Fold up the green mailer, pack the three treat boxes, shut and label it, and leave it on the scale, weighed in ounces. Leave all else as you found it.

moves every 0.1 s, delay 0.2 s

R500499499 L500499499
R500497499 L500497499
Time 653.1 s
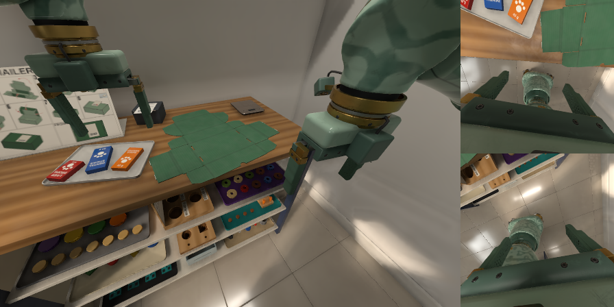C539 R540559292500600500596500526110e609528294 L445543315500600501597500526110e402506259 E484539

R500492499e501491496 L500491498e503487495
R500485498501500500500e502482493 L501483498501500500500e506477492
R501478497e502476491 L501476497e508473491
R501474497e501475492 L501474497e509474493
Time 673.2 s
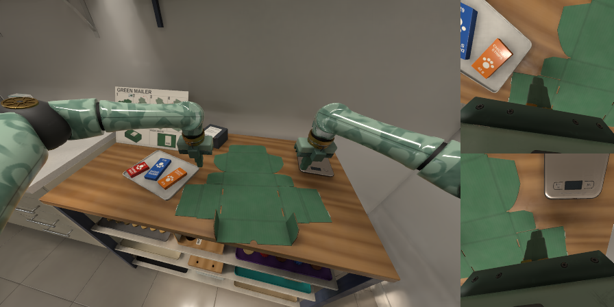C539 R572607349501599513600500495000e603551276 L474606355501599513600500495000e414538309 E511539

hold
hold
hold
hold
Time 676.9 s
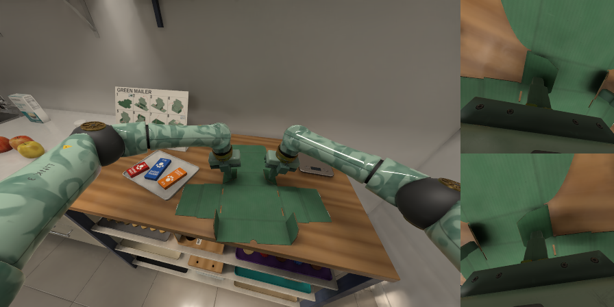C539 R544625352485598514599516494000e590563282 L503624355517598512598484495000e432552313 E511539

R507480499500500498500 L492480499500500501500
R517460498499500495500 L483460500500500504500
R524455494499500492500 L476455498501500508500
R527462487499500491500 L474462495501500510521
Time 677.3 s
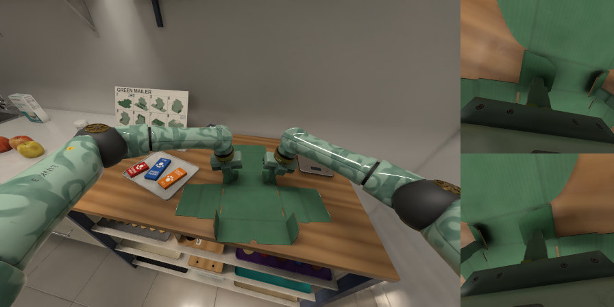C539 R544622352486598515599515494000e589564281 L502621355516598513599485495000e433553313 E511539

R518476471496499493500e522478492 L481476492501500507500
R507489454492499496500e525484488 L491489489501500504523
R500497444491500498500 L497496486501500502500
R498499441491500499500 L500497484501500502520
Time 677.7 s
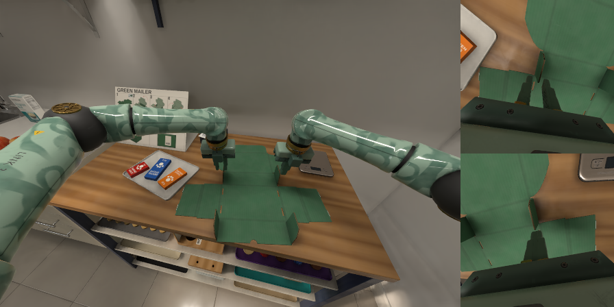C539 R552609343496599511600505495000e597554280 L494608352506599515600495494035e427542313 E511539

R498499440490500499500 L500498483501500502500
R498499440490500498500 L500498483502500502519
R498499440490499498500 L500498483502500501500e499492499
R498499441490499499500 L501498483502500501520e500491499
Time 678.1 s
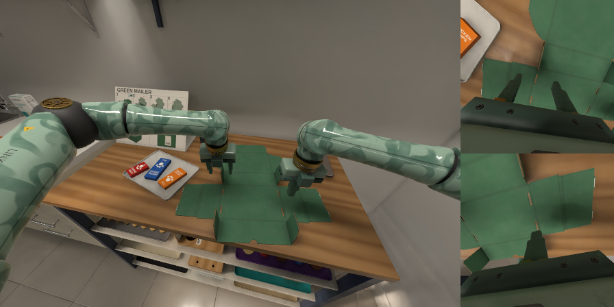C539 R551609322497600500600503494000e607550273 L493607347504599517600497494061e425539312 E511539

R498499447491500499500 L500498485
R499499455492500499500 L500499488501500501500
R499499469494500499500 L500500492
R499499481 L501499495
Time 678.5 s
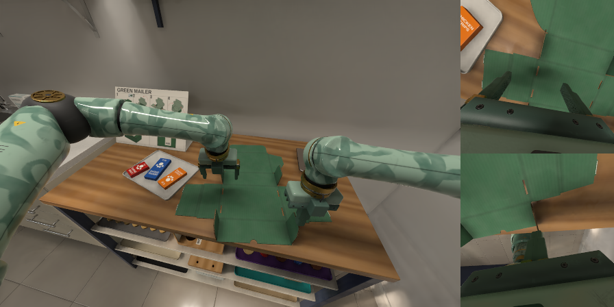C539 R549608296498599487600501494000e613547268 L493606339502598520600499494100e424536312 E511539

R500499490 L500499497
R500499494
R500500497499500500500 L500500499
hold
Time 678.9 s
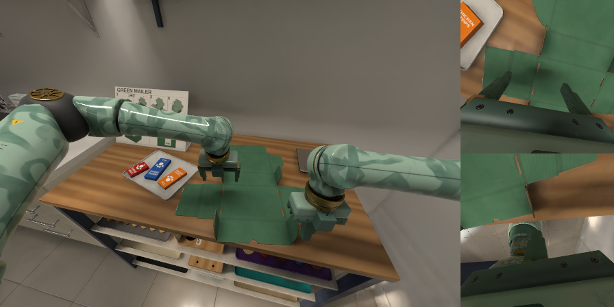C539 R549608288499599484600500494000e615545266 L494606337502598520600499494100e424535311 E511539

hold
L500499499
R500501500 L500502499500500501505
R500513502 L500518500
R501525504 L500535501500500501510
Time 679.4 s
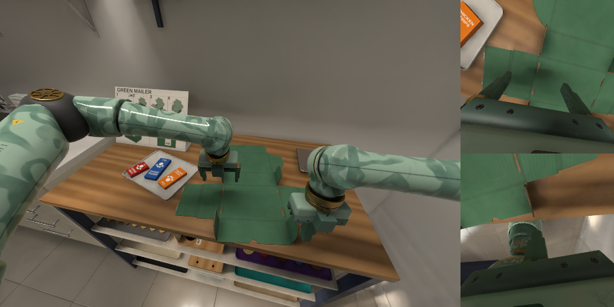C539 R549608288499598483600500494000e615545266 L494606337502598520600499494100e424535311 E511539

R501520503 L500544501501501502500
L501542500
L501531499
R500500500 L500519499500500500500
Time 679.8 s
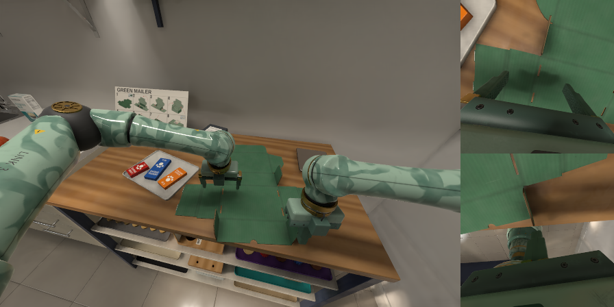C539 R549616289499598482600500494000e614550267 L494619337499598520600502494110e427542312 E511539

R500503504 L500511499
R500505508 L499508500
R500500510 L499509500
R500493511 L499510500
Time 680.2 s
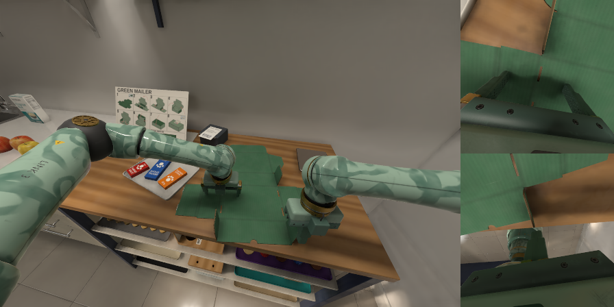C539 R550616290499599483600500494000e614551267 L494628338500598521600502494109e429548313 E511539

R501489516
R501488521502500500500
R501489527504500500500
R501493532504500499500
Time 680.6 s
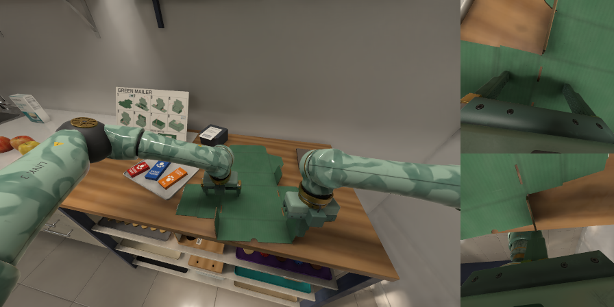C539 R550614295499598482600500494000e613550269 L495628338502598521600500494109e428549314 E511539

R501497535505500499500e490503508
R501503536506500500500
R501510534505500500500
R501515532504500500500 L498510499500500503500
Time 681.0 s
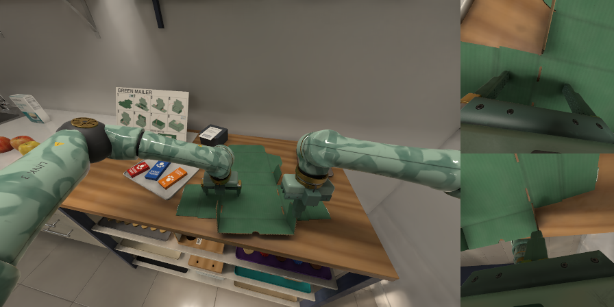C539 R550610307499599487600500494000e610548273 L495628339502598522600500494109e428549314 E511539

R502518528 L498509499505500503500
R502518522 L498509499510501503500
R502515513 L498509499512501503500
R501512504 L498509499512501503500
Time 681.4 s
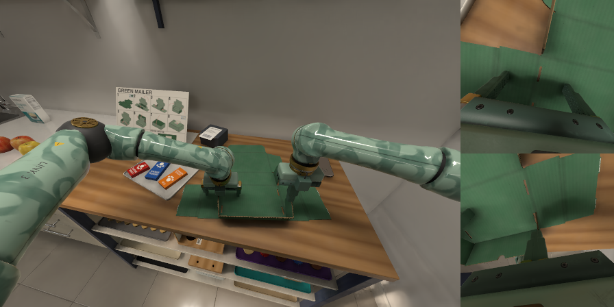C539 R550612320500600493600500494000e605550276 L495628338502597525600500494109e428549313 E511539

L498509499512501503500
R501506500 L498509499511501503500
R501494510500500500500 L498509499506501503500
R502482525502500500500
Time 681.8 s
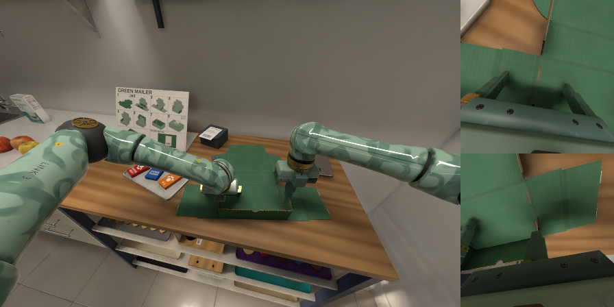C539 R551613324500600493600500494000e603552277 L495628338503591542600500494109e427549313 E511539

R502480543507500500500
R503488554511500499500
R503496559514500499500
R503500559515500500500
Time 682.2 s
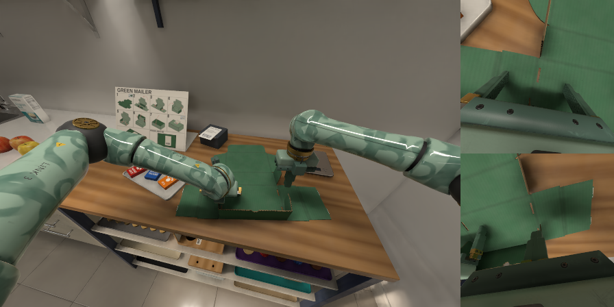C539 R552608333500600497600500494000e598549280 L494627338503588548600500493110e427549313 E511539

R502503554514500500500
R502504546512500499500
R501503532509500499500
R501502519506500500500
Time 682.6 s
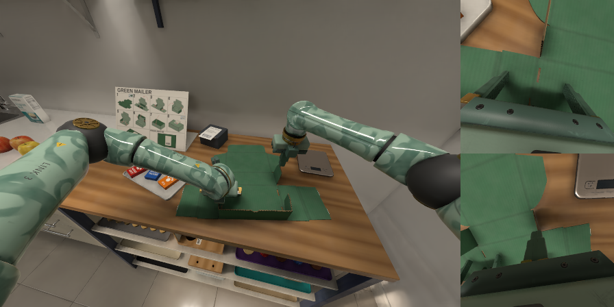C539 R553607357501599515600500494000e587552285 L494628338503588548600500493110e427549313 E511539

R500501510
R500500506502500500500
hold
hold
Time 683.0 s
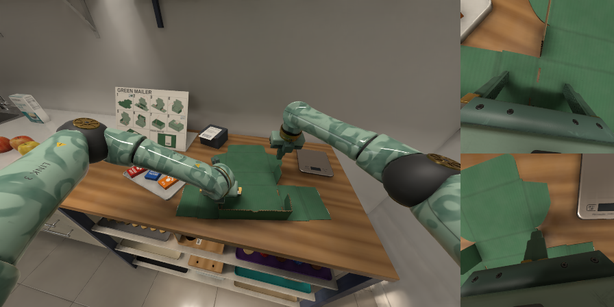C539 R554609367501597523600500494000e580553287 L494628338503588548600500494110e427549313 E511539

R500500501
hold
hold
R499514501500499500500 L498510500
